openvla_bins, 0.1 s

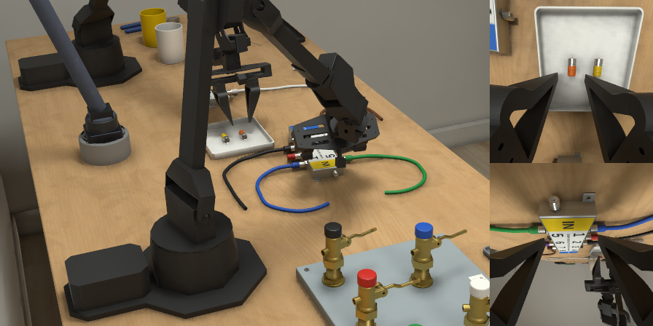R 146 -22 1505, -14 31 94, -97 16 -19, 66. L -10 -92 1668, 13 96 26, -96 18 -20, 34. Camera 731, -5 -88 -46

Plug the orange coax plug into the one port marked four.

128 128 128 128 128 128 255 128 130 129 128 128 127 78
